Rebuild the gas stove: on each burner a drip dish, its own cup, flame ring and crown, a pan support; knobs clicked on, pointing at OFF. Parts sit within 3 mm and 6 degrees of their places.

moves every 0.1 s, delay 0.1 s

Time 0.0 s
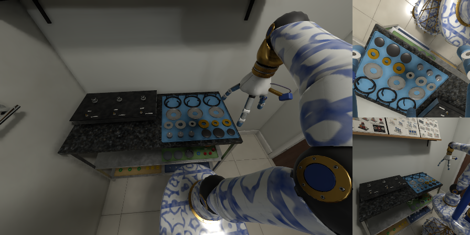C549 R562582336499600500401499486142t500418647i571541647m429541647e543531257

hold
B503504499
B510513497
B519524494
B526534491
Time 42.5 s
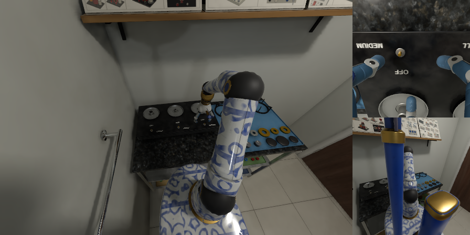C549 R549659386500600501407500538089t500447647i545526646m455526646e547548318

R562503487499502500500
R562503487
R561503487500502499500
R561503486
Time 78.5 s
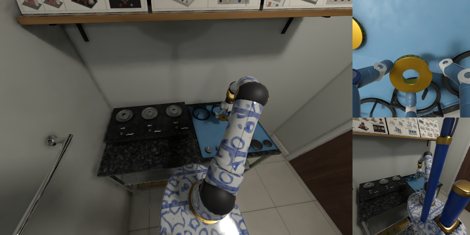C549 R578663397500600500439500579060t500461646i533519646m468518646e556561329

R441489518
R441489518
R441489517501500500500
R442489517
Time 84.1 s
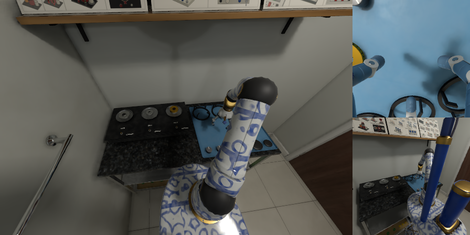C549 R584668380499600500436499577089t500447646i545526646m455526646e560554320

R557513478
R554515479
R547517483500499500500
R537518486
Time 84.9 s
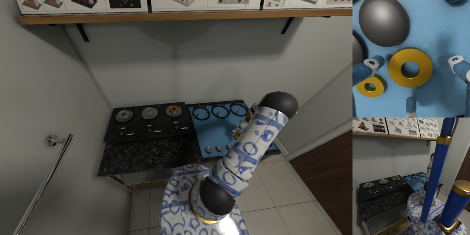C549 R613681369499600500435500576089t500447646i545526646m455526646e577564319

hold
hold
R500505500
R500509499
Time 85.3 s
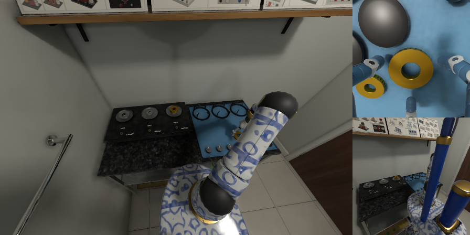C549 R613682369500600500435500576089t500447646i545526646m455526646e577565319

R500510499
R500508499t500503500i497498500m503499500
R500505500t500509500i493496500m508496500
Rt500505500i497498500m503498500
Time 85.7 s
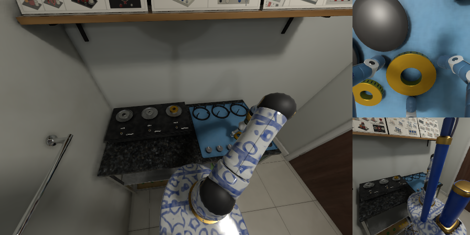C549 R613686368500600500435500576083t500450646i543525646m457525646e578566320

Rt500505500i494497500m506497500
R500500500i498499500m502499500
Rt500505500i496497500m504497500
Rt500501500i498499500m502499500
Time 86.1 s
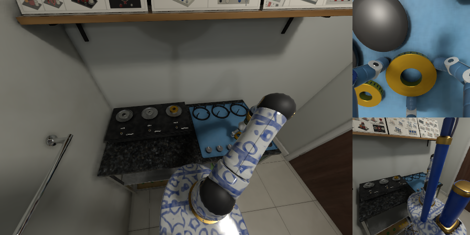C549 R613686369500600500435500576075t500455646i539523646m461523646e578567320

Rt500506499i492495499m508495499
R500499500t500510499i487492498m513492498
R499491500t500512498i485491497m515491497
R495481501
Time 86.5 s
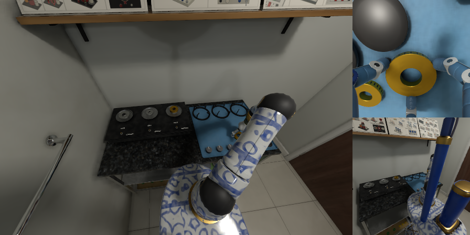C549 R613685368500600500435500576072t500456646i538522646m462522647e578566320

R480474505500502500500i486492497
R464472510500505500500
R451474515500508500500
R444477516499509500500
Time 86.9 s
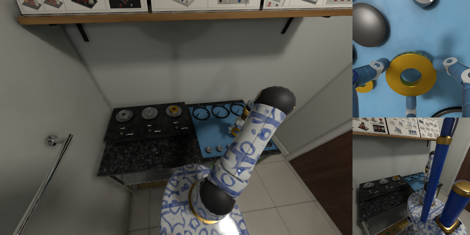C549 R599673373500600501440499580072t500456646i538522646m462522647e568557319

R441479517499510500500
R440480517500510501500
R440481517500510501500
R442483517500510500500
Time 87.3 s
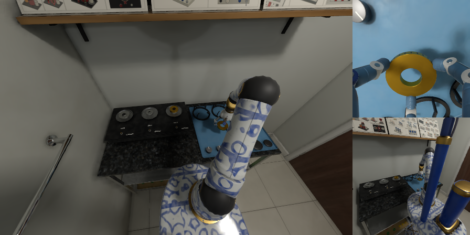C549 R573665380500600500453500588072t500456646i538522646m462522647e552550319

R449485515500508500500
R458487512500506501500
R470491509
R480494506
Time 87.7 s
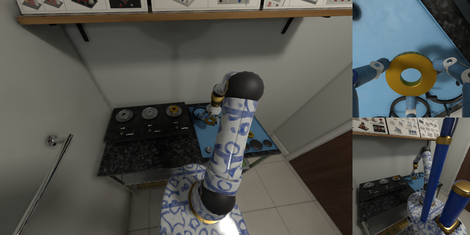C549 R555659385500600500462500592072t500456646i538522646m462522647e543548320

R490497503
hold
hold
hold
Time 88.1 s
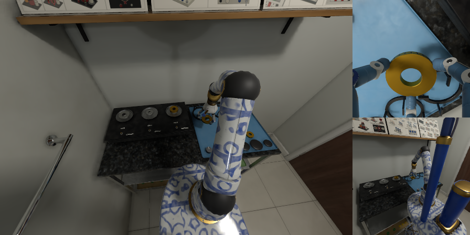C549 R552659386500600500461500592072t500456646i538522646m462522647e542548320

hold
hold
B500505500
B500514500
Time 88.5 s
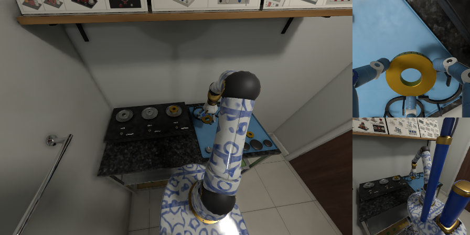C549 R552659386499600500461500592072t500456646i538522646m462522647e541548319

Rm515493497 B500524500
B500533500
B500540500
B500546500
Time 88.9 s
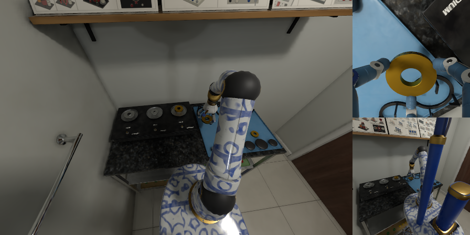C549 R552659386499600500461500592072t500456646i538522646m462522647e542548320

B500550500
B500551500
B500549500
B500545500
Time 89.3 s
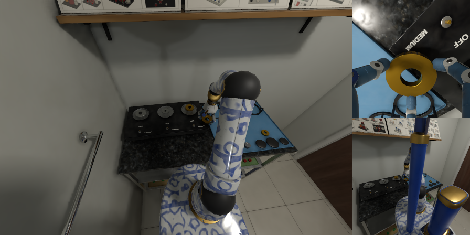C549 R552659386500600500461500592072t500456646i538522646m462522647e542548320

B500540500
B501533500
B501523500
B500513500
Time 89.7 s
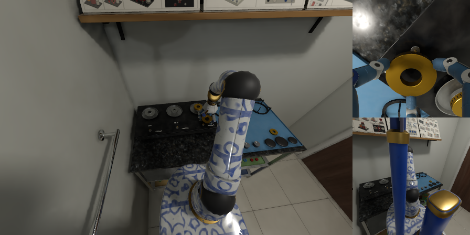C549 R552659386500600500461500592072t500456646i538522646m462522647e542548320

hold
R501499499
hold
hold
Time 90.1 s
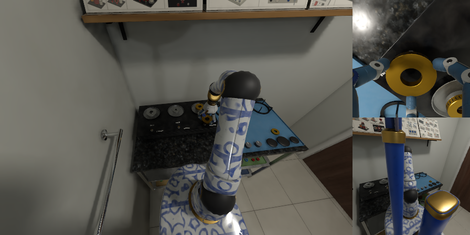C549 R552659386500600500461500592072t500456646i538522646m462522647e542548319

R491498502500502500500
R481497506500504500500
R467496510500506500500
R455495513500508500500
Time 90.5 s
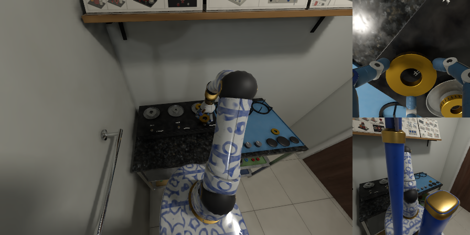C549 R544658388500600500467500594072t500456646i538522646m462522647e538549320

R445493516500509500500
R441492517501509500500
R439493518501509500500
R439493518501509501500
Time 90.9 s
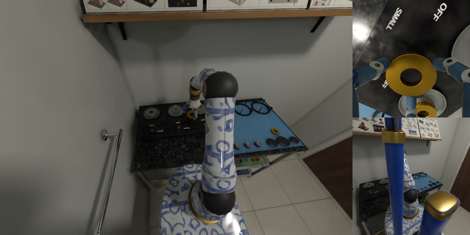C549 R519655395500600500480500598072t500456646i538522646m462522647e526552324

R439493518500509501500
R439492517500509500500
R439493518501509500500
R440493518501508501500
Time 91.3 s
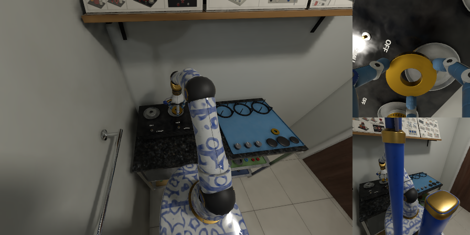C549 R492652402500600499494501600072t500456646i538522646m462522647e513560329

R440495518501508501500
R441497517501509501500
R448502515501507501500
R459506513501505500500
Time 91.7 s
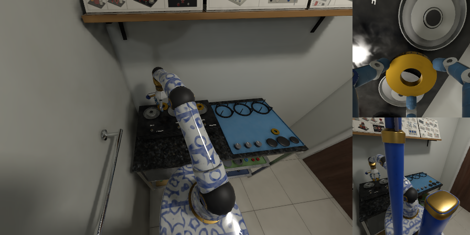C549 R467651409500600499505501600072t500456646i538522646m462522647e501576336

R476510508
R489513504
R497508502501500501500
hold
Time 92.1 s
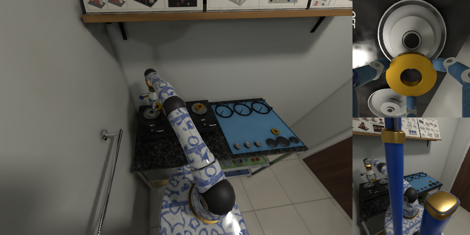C549 R460655411500600500508500600072t500456646i538522646m462522647e496586338

hold
hold
R489501494
R478504489
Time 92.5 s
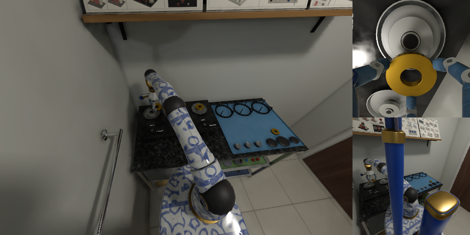C549 R458656410500600500508500600072t500456646i538522646m462522647e495585338

R476505489
R482506492
R489507494
R493508496
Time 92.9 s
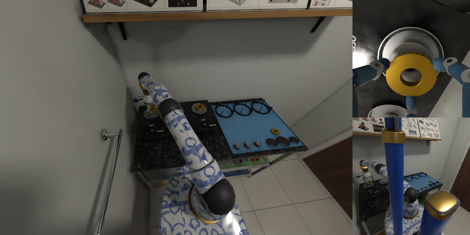C549 R450659406500600500508500600072t500456646i538522646m462522647e491587336

R497506498
R499505500
R500504500
R500504500
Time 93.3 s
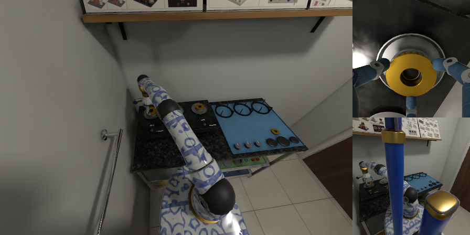C549 R449661406500600500508500600072t500456646i538522646m462522647e491588336

hold
hold
hold
R501500500t500505499i493496499m507496499
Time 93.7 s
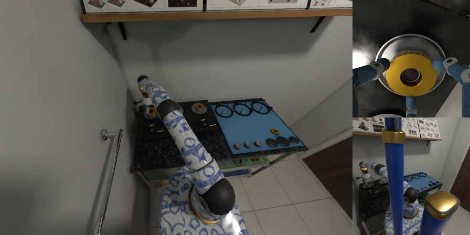C549 R449662406500600500508500600072t500456646i538522646m462522647e491588336

Rt500501500i500500501m500500501
R500500500t500499500i501500500m499501500
Rt500498500i501501500m499501500
Rt500498500i502501499m499501499
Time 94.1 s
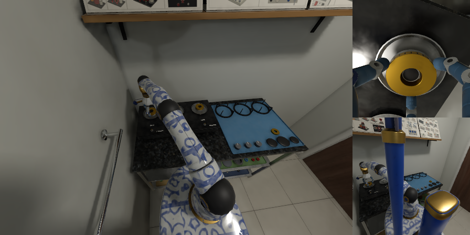C549 R449662406500600500508500600076t500454646i539523647m460523647e491588336

R500499500t500497500m498501500
R501491499t500493500i506503500m494503500
R506482499t500503500i497498500m502498500
R524480496500498500500m504497499
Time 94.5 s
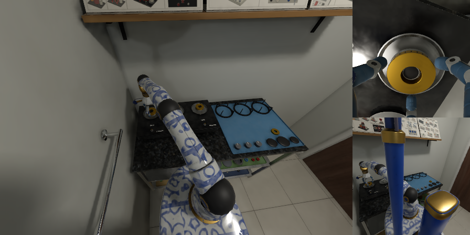C549 R450659406500600500508500600083t500450646i543525647m457525647e491586336

R544482492500496500500t500505500i496498500m504497500
R558488489499494500500t500505500i496498500m504498500
R564494489499493500500t500501500i498499500m502499500
R565498489499492499500t500505499i493496499m507496499
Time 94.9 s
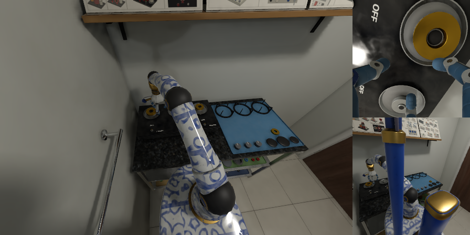C549 R473653403499600500500500600071t500457646i537522646m463522647e504565330

R566499489499491499500t500501500i499500500m501500500
R566500489499491499500t500505499i495497499m506497499
R566501489499492500500t500501501i501500501m499501501
R565501489499492500500
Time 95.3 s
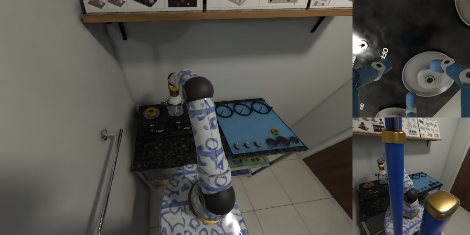C549 R502654398499600500487500599062t500461646i533519646m467519646e519555326

R564501489499492499500
R557501491500494499500m499500500
R547501492500496499500
R534500494499498499500
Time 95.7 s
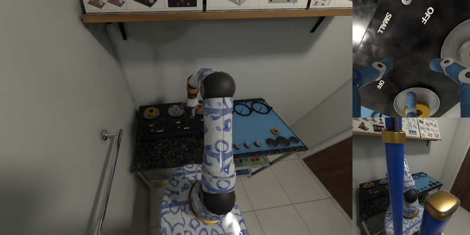C549 R526654394499600501477499597065t500460647i535520647m465520647e530550323

R522500496
R511500498
R503500500500500500500
hold
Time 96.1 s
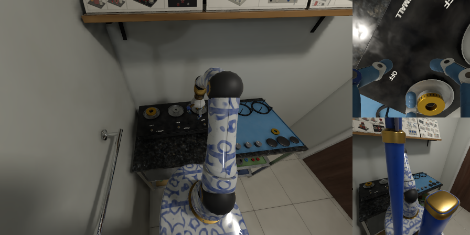C549 R533654393499600500477500597065t500460647i535520647m465520647e533550322

R500500500
hold
B500493500
B500480500
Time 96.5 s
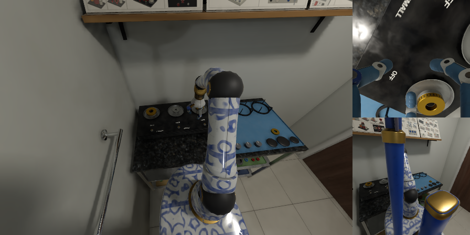C549 R533654393500600500477500597065t500460647i535520647m465520647e534550322

B500468500
B500460500
B500456500
B500457500
